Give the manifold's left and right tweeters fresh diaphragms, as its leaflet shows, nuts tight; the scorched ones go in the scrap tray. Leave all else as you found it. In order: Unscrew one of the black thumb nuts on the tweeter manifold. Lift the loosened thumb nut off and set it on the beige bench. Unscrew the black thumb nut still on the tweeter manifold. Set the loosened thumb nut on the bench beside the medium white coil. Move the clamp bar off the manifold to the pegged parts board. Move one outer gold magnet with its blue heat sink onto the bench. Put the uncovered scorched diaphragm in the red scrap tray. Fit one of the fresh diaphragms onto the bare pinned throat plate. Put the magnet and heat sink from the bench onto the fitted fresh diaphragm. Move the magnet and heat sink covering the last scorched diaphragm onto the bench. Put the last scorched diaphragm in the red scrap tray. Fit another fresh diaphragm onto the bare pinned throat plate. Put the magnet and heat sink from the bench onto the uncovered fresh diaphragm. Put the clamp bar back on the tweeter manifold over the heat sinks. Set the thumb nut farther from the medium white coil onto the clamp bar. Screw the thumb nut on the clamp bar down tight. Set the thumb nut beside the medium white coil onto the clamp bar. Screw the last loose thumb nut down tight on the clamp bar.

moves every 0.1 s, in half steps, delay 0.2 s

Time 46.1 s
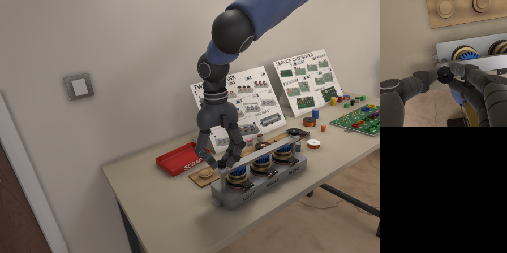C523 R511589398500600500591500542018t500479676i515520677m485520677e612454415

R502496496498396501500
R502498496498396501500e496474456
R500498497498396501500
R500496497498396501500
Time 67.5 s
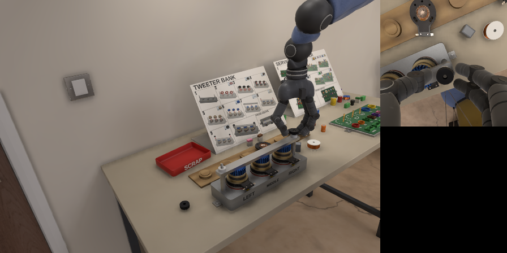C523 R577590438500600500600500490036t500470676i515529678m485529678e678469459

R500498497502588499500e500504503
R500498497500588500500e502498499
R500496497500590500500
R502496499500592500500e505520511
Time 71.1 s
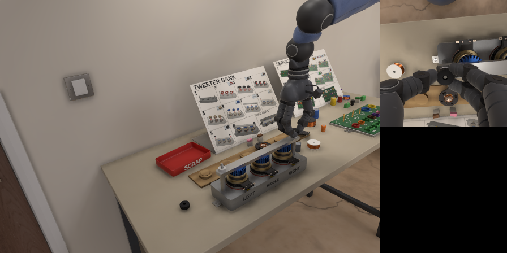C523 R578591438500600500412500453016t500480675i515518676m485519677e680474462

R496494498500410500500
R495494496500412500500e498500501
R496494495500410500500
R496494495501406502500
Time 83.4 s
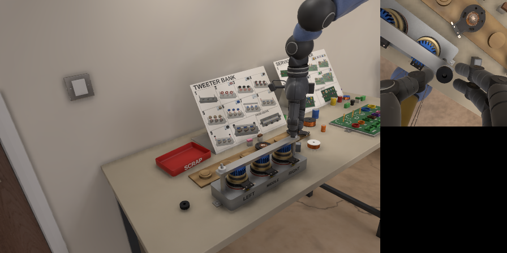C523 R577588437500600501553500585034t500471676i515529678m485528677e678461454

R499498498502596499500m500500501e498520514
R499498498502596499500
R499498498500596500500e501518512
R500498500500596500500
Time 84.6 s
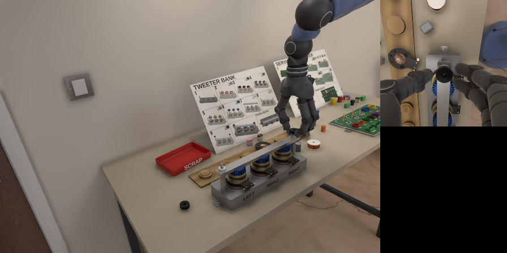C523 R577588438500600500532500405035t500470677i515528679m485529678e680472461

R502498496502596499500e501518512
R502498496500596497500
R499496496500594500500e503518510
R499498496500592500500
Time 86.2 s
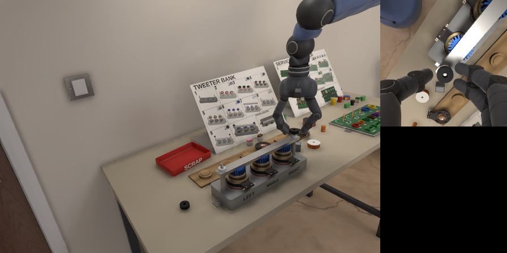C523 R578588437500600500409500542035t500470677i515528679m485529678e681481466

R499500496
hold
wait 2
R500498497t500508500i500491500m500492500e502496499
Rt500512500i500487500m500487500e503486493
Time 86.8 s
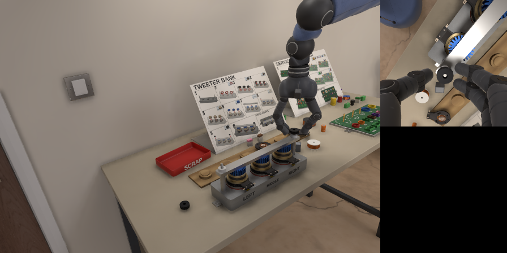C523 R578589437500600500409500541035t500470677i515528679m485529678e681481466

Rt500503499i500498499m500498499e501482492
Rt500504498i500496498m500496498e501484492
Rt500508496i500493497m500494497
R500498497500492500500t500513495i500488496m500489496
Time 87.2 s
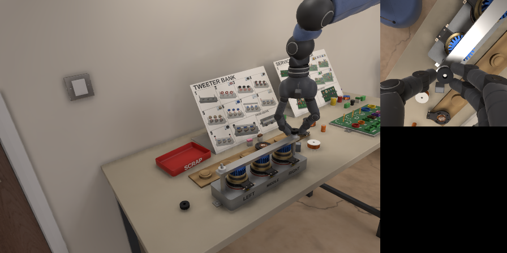C523 R578589437500600500409500541023t500477677i515522679m485522678e681477464

R502498499500458500500t500510497i500492498m500492498
R500496500500424500500t500507498i500494498m500494498e504490495
R500496500500410500500t500508497
R499496498500408500500t500509497i500493498m500493498e501488494
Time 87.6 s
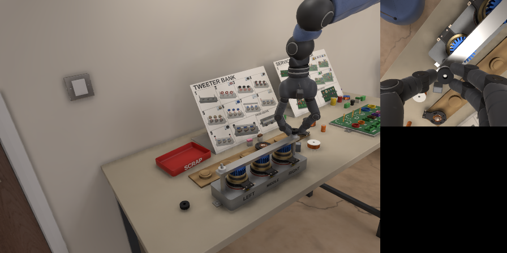C523 R578589437500600500404500528019t500479675i515520677m485520677e681477464

R499496498500406500500t500511496i500491497m500491497
R499496498500408500500t500512496e500486493
R497496500500408500500
R497496500500410500500e499486491
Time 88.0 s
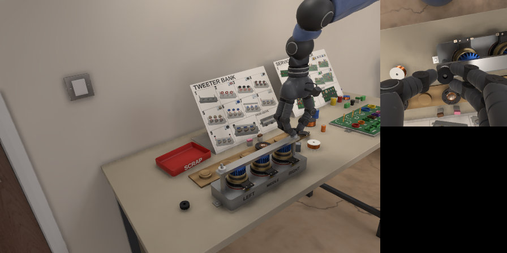C523 R578589438500600500412500452019t500479676i515520678m485520677e680472461

R497496500500412500500
R496496498501412502500e501502502
R496496498498410501500
R498496497500406500500
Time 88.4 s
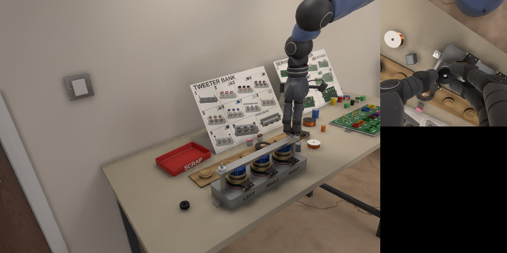C523 R578589438501600500455500411018t500479676i515520678m485520677e680470459

R496496495501404502500e496486491
R496496495500404500500
R496496495500404500500e496486491
R496498495500404500500
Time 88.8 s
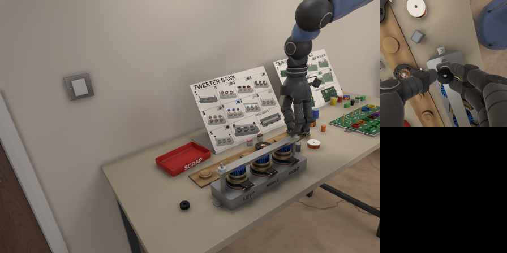C523 R577589438501600500533500405018t500479676i515520678m485520677e679467458

R498496494498404501500e499484488
R498496494498404501500
R499496491500404500500
R500496493500404500500e496484488
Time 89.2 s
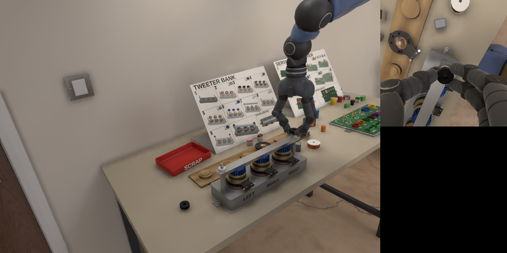C523 R577589438501600500583499444018t500479676i515520678m485520677e678464456

R500498493500404500500
R500496493498404501500e499484488
R501496492498404501500
R503496493500404500500e501484487
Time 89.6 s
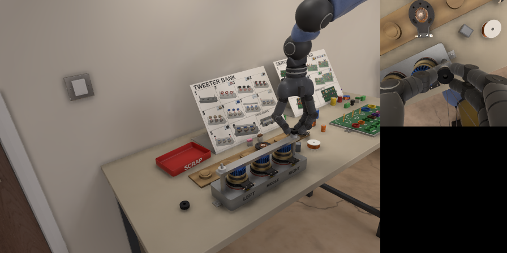C523 R577589438501600501597499523018t500479676i515520678m485520677e677459452

R503496493500402500500
R503496493500402500500e499482486
R502498496498404501500
R502498496498404501500e499484488
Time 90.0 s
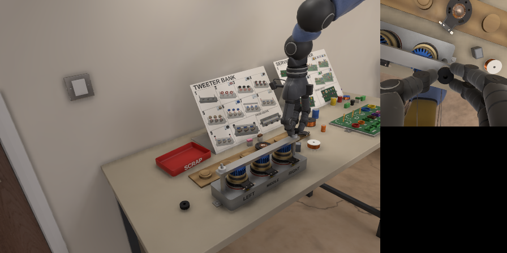C523 R577589437500600501556499583018t500479676i515520678m485520677e676454448

R502496496500406500500
R502494496500434500500
R500494497500472500500e507510510
R502494499
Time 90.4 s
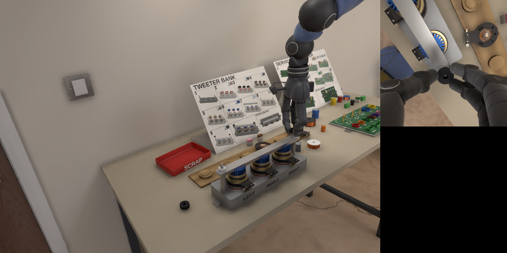C523 R578589437500600500496500600018t500479676i515520678m485521677e676451445

R500496497
hold
hold
R500476497500510500500e516516515
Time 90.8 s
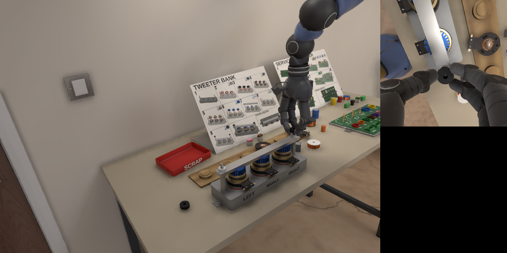C523 R578588437500600500483500599018t500479676i515520678m485521677e677452446

R507460500500520500500e530524525
R524470505500536500500e543542538
R543492511500554500500e553554546
R559516517500574500500
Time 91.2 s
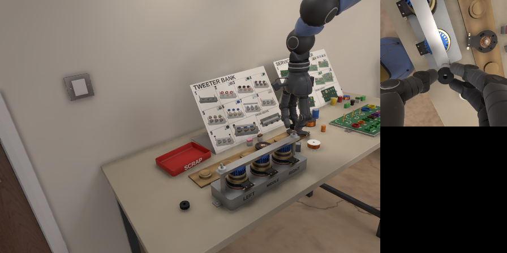C523 R579583437500600500494500600018t500479676i515520678m485521677e683456450

R566534519502588499500
R568544520500592497500
R568546520499592498500e563550529
R567550518500592500500e562548524
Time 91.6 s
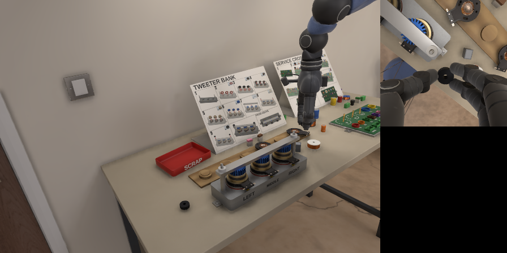C523 R592588442499600500551500586018t500479676i515520678m485521677e696468459

R563556516502592499500e553552526
R552564514502594499500e542556527
R543570511502592499500e530558525
R527568507502580499500e515554524
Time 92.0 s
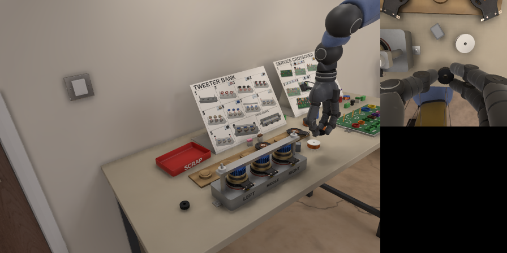C523 R605599446499600500591501541018t500479676i515520678m485521677e706475463

R514564502502564499500
R506550498502538499500e498552524
R502532496e505558524
R500514497e508538514
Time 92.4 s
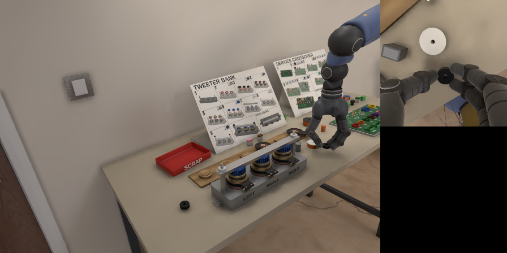C523 R611614448500600500598500481018t500479676i515520678m485521677e709487468

Re506514505
hold
R500498497500500500500t500507497i500494498m500493498
Rt500505499i500496499m500495499
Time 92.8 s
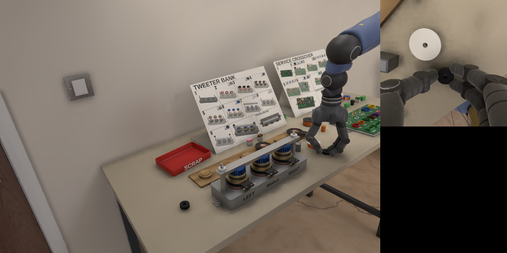C523 R612619448500600501597500476018t500480676i515520678m485521677e710494471

Rt500502500i500499500m500498500
Rt500499500i500501500m500501500
Rt500498500i500502500m500502500
R499494496t500497500i500503500m500503500
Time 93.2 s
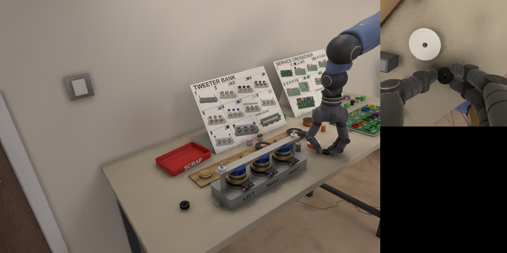C523 R612619448500600500597500475019t500479676i515520678m485521678e710494471

R499474496500502500500t500496500i500504500m500504500
R499446498500506500500t500492500i500507500m500507500
R498414497500514500500t500494500m500505500e520462480
R493392493500520500500e518448474
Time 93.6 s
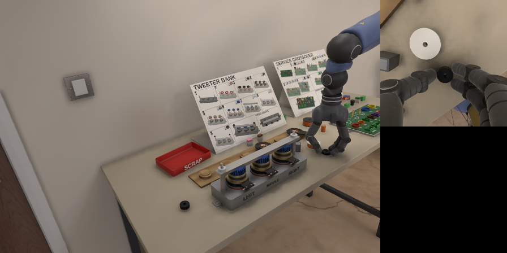C523 R612617448500600500597500475025t500476676i515523678m485524678e710493470

R474390484500522500500t500498500i500502500e494446475
R451402476499522498500
R423426465499524498500
R404450456499524498500e402460487
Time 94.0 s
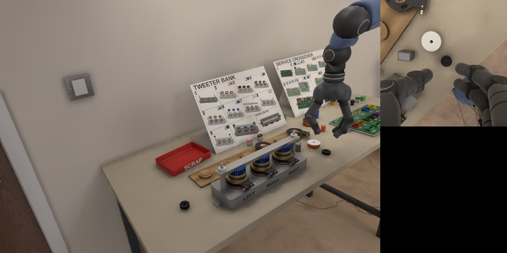C523 R610596447499600501593501462037t500470676i515529678m485529678e713482465

R394472448499524498500e389468489
R391484445500524500500e387482490
R393492447501524502500e389492489
R393496447501524502500e391496485
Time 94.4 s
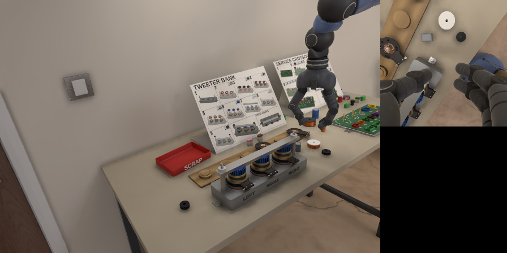C523 R587584437501600500583499444038t500469676i515529678m485529678e686471461

R391494445500524503500e391500482
R391494445500524503500e393504478
R391494448500522503500e392506474
R394498448500522503500e396510472
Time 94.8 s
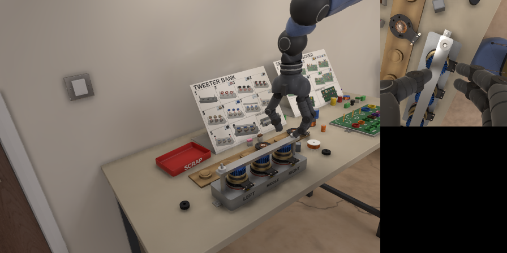C523 R563583425501600500571500430038t500469676i515529678m485529678e661470456

R399508449501522502500e401516473
R411522456501522502500e409526477
R441540469500518503500e437534491
R471550484500512503500
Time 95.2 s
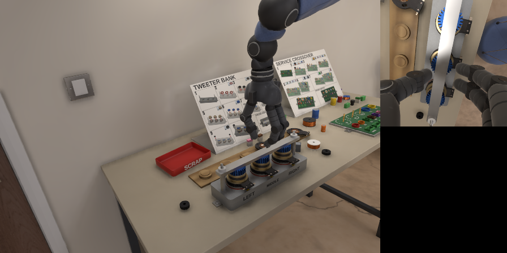C523 R540585415501600500558500419038t500469676i515529678m485529678e638472449

R491548494
R499534498
R500516497
hold
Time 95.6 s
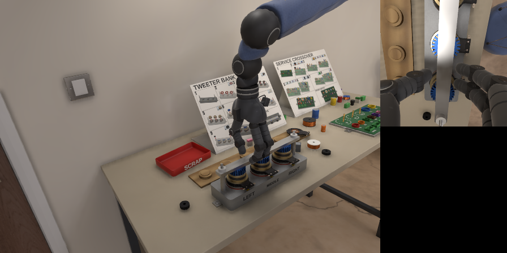C523 R534595412500600500552500414038t500469676i515529678m485529678e632478450

R500498497
hold
hold
hold
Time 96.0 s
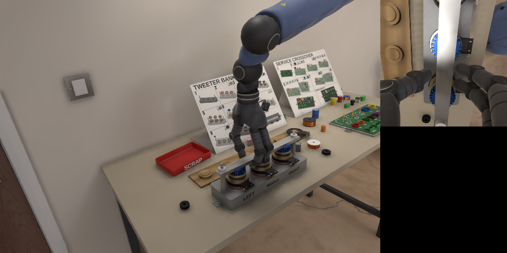C523 R534596412500600500552500415038t500469676i515529678m485529678e632479450

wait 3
Rt500508500i500492500m500492500
Rt500511500i500488500m500488500
Rt500511500i500488500m500488500
Rt500501499i500498499m500498499
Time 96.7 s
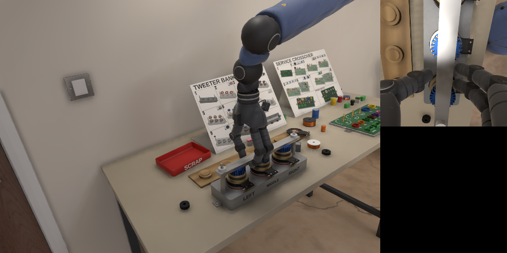C523 R534596412499600500552500415031t500472676i515526678m485526678e632479450

Rt500514493i500489494m500489494
Rt500529485i500478489m500478489
Rt500535481i500472487m500472487
Rt500533482
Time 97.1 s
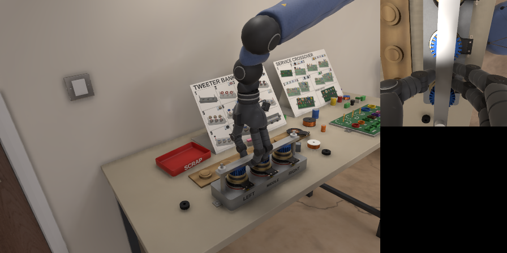C523 R534597412500600500552500415023t500477675i515523677m485522678e632479450

Rt500534483i500471488m500471488
Rt500533483
hold
hold
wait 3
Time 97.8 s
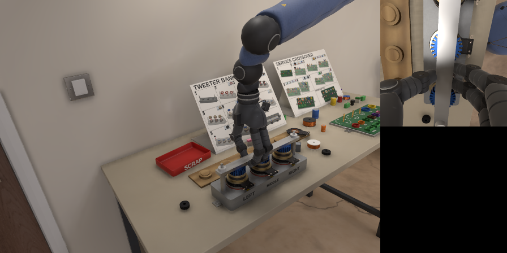C523 R534597412499600500552500414021t500479674i515522677m485522677e632479450

hold
R499494496500500497500
R498492497500500493500
R498490497500500490500e479486481
R499490496500500493500e482478476
R499486496499500496500e491474477
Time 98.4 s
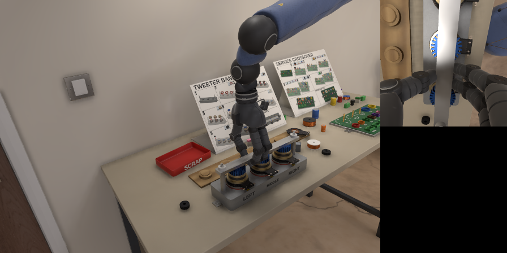C523 R534596412504600499552497415021t500479674i515522678m485522677e629477448

R500482497500500497500e493476480
R502482499e495482486
R500486497
R500490497
